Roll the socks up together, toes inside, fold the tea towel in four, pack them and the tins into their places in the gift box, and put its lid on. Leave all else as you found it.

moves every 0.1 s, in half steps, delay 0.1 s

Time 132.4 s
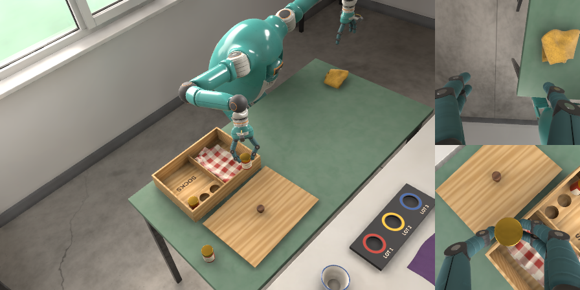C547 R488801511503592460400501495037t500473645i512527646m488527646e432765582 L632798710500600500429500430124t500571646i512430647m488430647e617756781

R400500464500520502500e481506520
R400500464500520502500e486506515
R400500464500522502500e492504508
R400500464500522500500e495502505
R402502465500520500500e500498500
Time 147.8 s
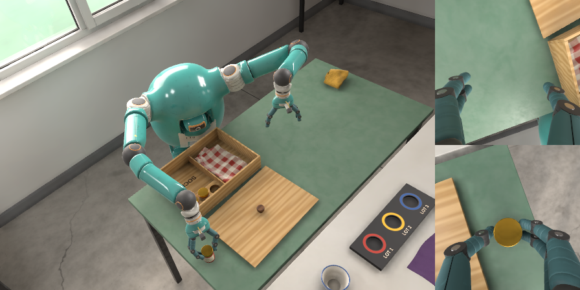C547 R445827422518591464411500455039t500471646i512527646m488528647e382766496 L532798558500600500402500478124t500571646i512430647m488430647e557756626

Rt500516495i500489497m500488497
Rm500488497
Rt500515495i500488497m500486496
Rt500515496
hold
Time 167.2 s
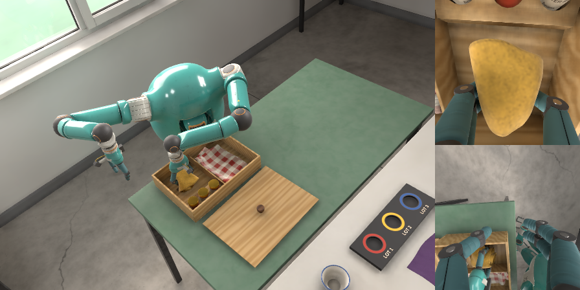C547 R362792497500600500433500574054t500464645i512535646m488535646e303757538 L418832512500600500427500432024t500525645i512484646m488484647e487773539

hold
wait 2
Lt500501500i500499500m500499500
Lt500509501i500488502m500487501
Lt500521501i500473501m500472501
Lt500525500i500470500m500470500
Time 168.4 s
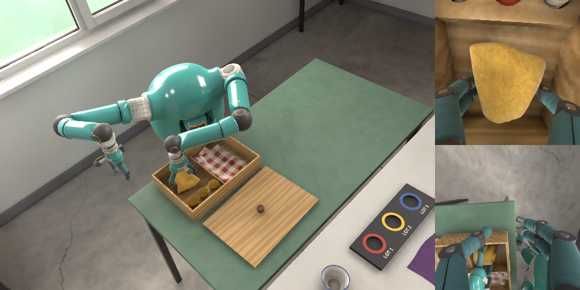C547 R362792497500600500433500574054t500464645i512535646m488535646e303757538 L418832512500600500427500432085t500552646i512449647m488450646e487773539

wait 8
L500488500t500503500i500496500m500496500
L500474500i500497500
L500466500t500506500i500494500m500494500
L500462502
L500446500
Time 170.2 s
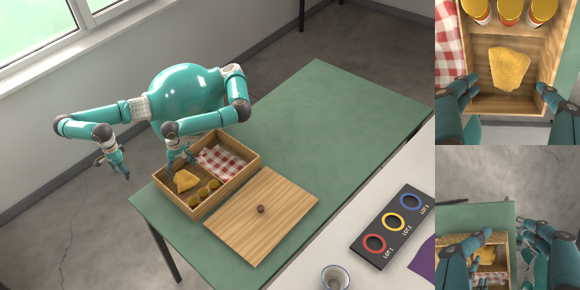C547 R362792497500600500433500574054t500464645i512535646m488535646e303757538 L420810512500600500427500432097t500558646i512444647m488444646e488762541

L598494471500496500500t500497500i500505500m500505500
L605500469500496500500t500494500m500505500
L607502469500494500500t500492500i500505500m500505500
L607502469t500491500i500508500m500505500
L609502470500496498500t500493500i500505500m500505500e563500526
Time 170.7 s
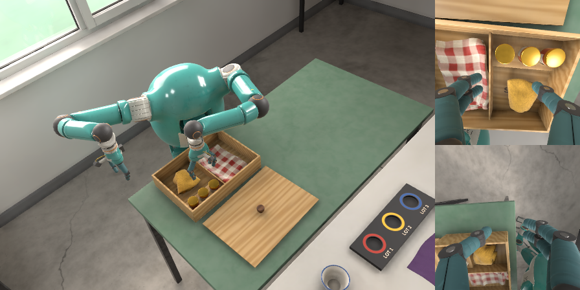C547 R362792497500600500433500574054t500464645i512535646m488535646e303757538 L446808504499600500430499429083t500550646i512450647m488450646e507762545

L609502468500494498500t500494500i500508500m500509500
L607500467500494500500t500495500m500505500
L607502469500496500500t500495500i500509500m500508500
L607502469500496500500i500505500
L607502469500496500500t500495500i500505500m500505500
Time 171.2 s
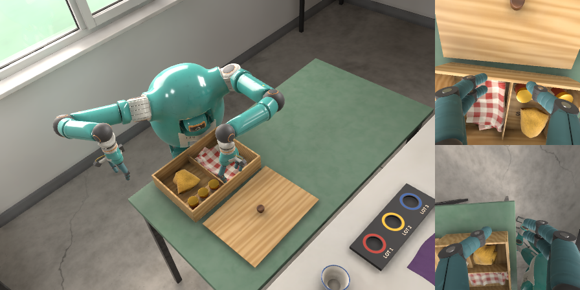C547 R362792497500600500433500574054t500464645i512535646m488535646e303757538 L476808496500600500433500426065t500540646i512459647m488458646e523763553

L607502469500496498500i500504500m500505500
L607502469499494498500i500502500m500502500
L607502469498494500500t500494499i500505500m500505500
L607500469500496500500t500498500i500501500m500501500
L607500469500496500500t500495499i500504500m500504500
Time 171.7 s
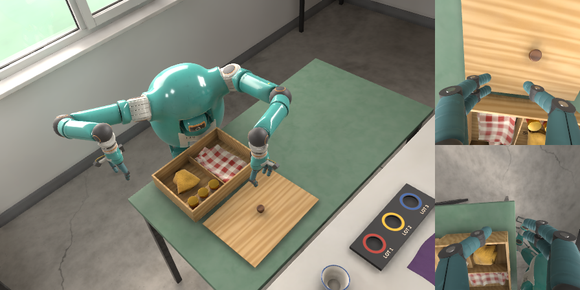C547 R362792497500600500433500574054t500464645i512535646m488535646e303757538 L506809488500600500436500423054t500535646i512465647m488464646e530765557

L600502472499496498500t500502500i500499500m500501500
L562502483499496498500i500499500
Li500499500m500499500
hold
L498500500
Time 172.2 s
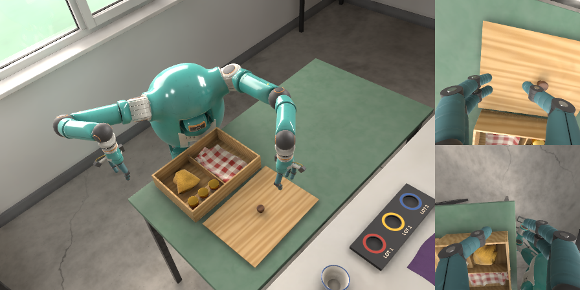C547 R362792497500600500433500574054t500464645i512535646m488535646e303757538 L526809483500600500439500421051t500534645i512466647m488467647e528765556

B500500499
B499499489
B498496471
B497493456
B497492452
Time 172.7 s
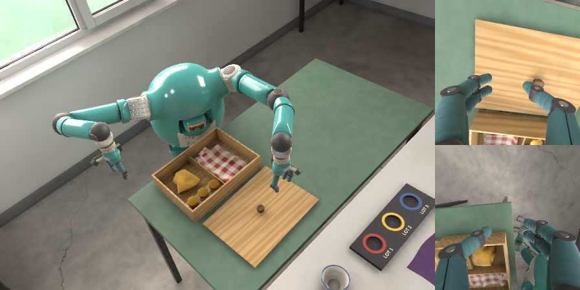C547 R357792499500600500436500577054t500464645i512535646m488535646e300757543 L520809479500600500436500423052t500535645i512466647m488466646e525765552

B497493459
B498496475
hold
L504500499
hold
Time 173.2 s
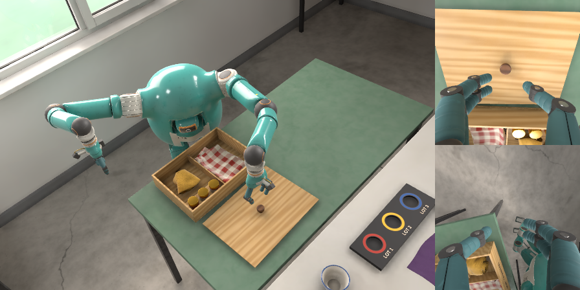C547 R339792508500600500446500584054t500464645i512535646m488535646e288757558 L498809468500600500427500432052t500535645i512466647m488466646e513765540

hold
hold
hold
hold
L502532500
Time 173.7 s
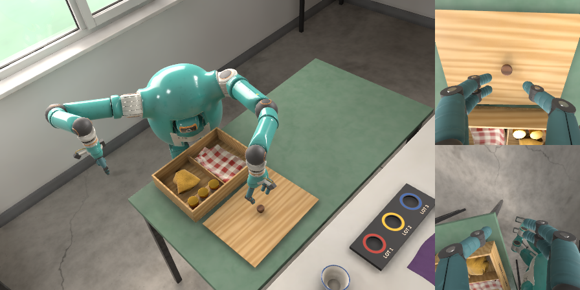C547 R340792508500600500446500584054t500464645i512535646m488535646e289757557 L499809468500600500427500431052t500535645i512466647m488466646e514765540

L502564500
L502576499
L502570499
L500556500
L500542500
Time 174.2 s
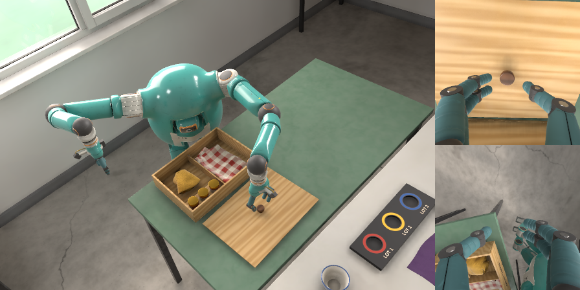C547 R340792508500600500446500584054t500464645i512535646m488535646e289757557 L500824468500600500427500431052t500535645i512466647m488466646e516772540

L500532500
L500528500
L500516500
hold
hold
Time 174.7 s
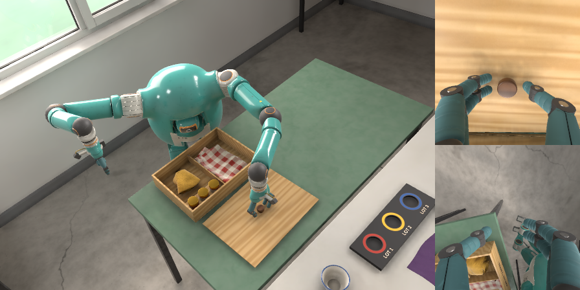C547 R340792508500600500446500584054t500464645i512535646m488535646e289757557 L500832468500600500427500432052t500535645i512466647m488466646e517776540

Lt500496500i500504500m500504500
Lt500488500i500512500m500512500
Li500512500
Lt500488500i500512500m500512500
Lt500488500i500512500m500512500
Lt500497500i500512500m500512500
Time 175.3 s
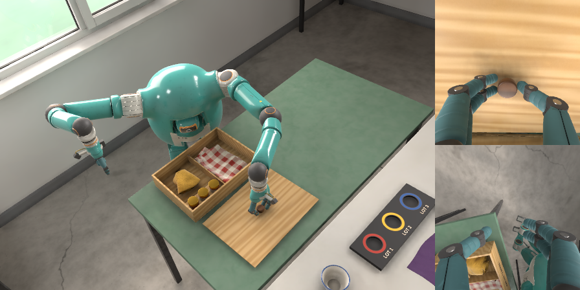C547 R340792508500600500446500584054t500464645i512535646m488535646e289757557 L500832468500600500427500431030t500524645i512477647m488477647e517776541

Lt500495498i500503499m500503499
Lt500485493i500509495m500510495
Lt500474487i500514492m500516491
Lt500473487i500517492m500519491
Lt500476488i500518492m500521491
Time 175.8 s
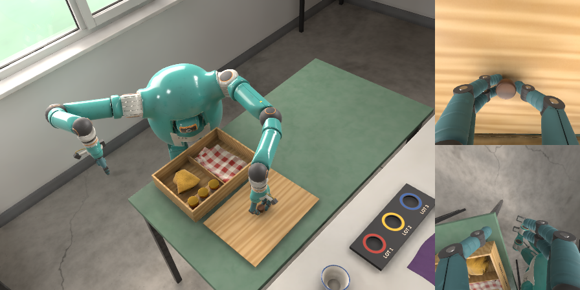C547 R340792508500600500446500584054t500464645i512535646m488535646e289757557 L500833468500600500427500431016t500517644i512485645m488482646e517777541

Li500517494m500521492
Lt500478489
Li500516494
L500496500
hold
hold
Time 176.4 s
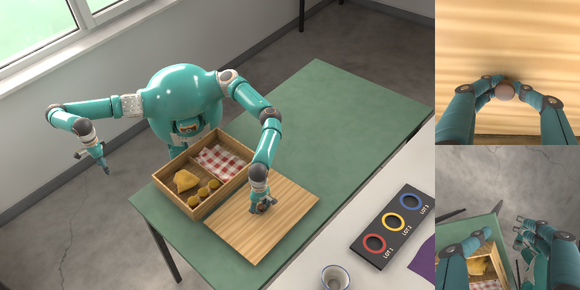C547 R340792508500600500446500584054t500464645i512535646m488535646e289757557 L500833468500600500427500431014t500515643i512487645m488483645e517777541

L500494500
hold
hold
hold
L500482502
L500468502
